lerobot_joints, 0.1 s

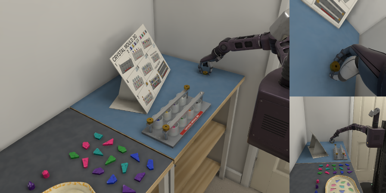R joints 94 66 -115 71 100 -34 -3, 566 -425 12, 0 0 -100, 100 9 0, 28, tips 13 19 105, 20 59 105, 5 59 105, -9 34 55, -18 33 50. Torso joints 614. Base. Camera -94 720 759, 58 -58 -57, -73 -68 -6
{"j1.pos": 94.2, "j2.pos": 65.6, "j3.pos": -115.0, "j4.pos": 71.3, "j5.pos": 100.1, "j6.pos": -33.7, "j7.pos": -2.5, "grip.pos": 34, "thumb_x.pos": 12.7, "thumb_y.pos": 18.7, "thumb_z.pos": 104.6, "index_x.pos": 20.0, "index_y.pos": 59.0, "index_z.pos": 105.1, "middle_x.pos": 5.0, "middle_y.pos": 58.6, "middle_z.pos": 105.1, "ring_x.pos": -8.6, "ring_y.pos": 34.1, "ring_z.pos": 55.4, "little_x.pos": -18.1, "little_y.pos": 33.3, "little_z.pos": 49.7, "t1.pos": 614.1, "forward.pos": 0.0, "left.pos": 0.0, "turn_left.pos": 0.0}

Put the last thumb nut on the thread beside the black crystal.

{"j1.pos": 94.2, "j2.pos": 65.6, "j3.pos": -115.0, "j4.pos": 71.3, "j5.pos": 100.1, "j6.pos": -33.7, "j7.pos": -2.5, "grip.pos": 24, "thumb_x.pos": 12.7, "thumb_y.pos": 23.6, "thumb_z.pos": 104.6, "index_x.pos": 20.0, "index_y.pos": 54.3, "index_z.pos": 105.1, "middle_x.pos": 5.0, "middle_y.pos": 53.1, "middle_z.pos": 105.1, "ring_x.pos": -8.6, "ring_y.pos": 34.1, "ring_z.pos": 55.6, "little_x.pos": -17.7, "little_y.pos": 33.3, "little_z.pos": 49.2, "t1.pos": 614.1, "forward.pos": -0.1, "left.pos": -0.1, "turn_left.pos": 0.0}
